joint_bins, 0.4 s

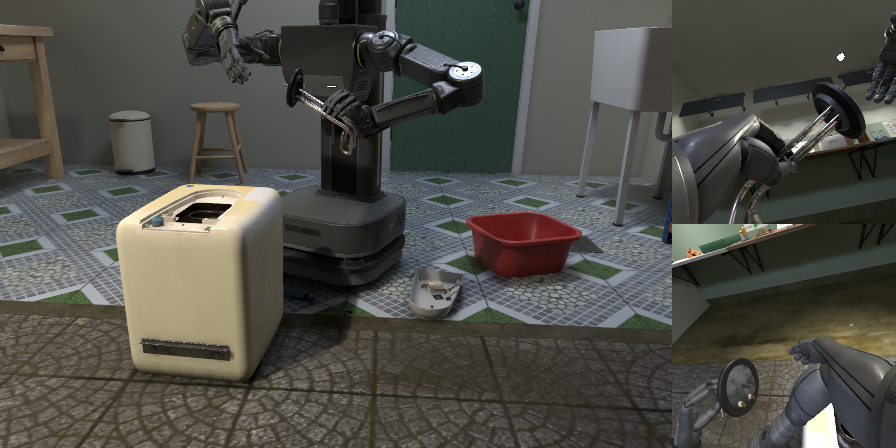R joints 90 11 -71 69 92 -61 65, 586 124 734, -35 68 -64, 93 23 -27, 81, tips 13 -21 98, 18 99 98, 3 100 99, -11 100 96, -24 97 79. L joints 48 71 -79 123 124 71 -40, 546 283 637, 96 -12 -25, -28 -36 -89, 1, tips 13 -31 104, 18 -44 104, 4 -44 104, -11 -41 102, -23 -48 91. Torso joints 309. Base. Camera 1614 914 779, -83 -47 -31, -49 87 0

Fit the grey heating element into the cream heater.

129 127 128 126 129 127 127 255 128 128 128 128 128 128 128 128 128 128 128 128 128 128 128 69 78 190 104 82 138 118 0 128 128 128 129 127 129 128 127 129 128 128 128 128 128 128 127 128 128 128
